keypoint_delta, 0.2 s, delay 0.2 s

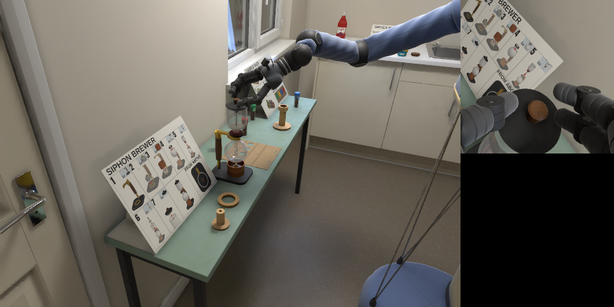R 31 430 1148, -83 53 -15, -37 -33 87, 38, tips 0 -32 177, 15 26 178, -15 30 178. Base. Camera 775, 0 50 86, 100 0 0

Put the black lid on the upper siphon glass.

R506481501499499504502502496t500501500i500502500m500499500 B500500500
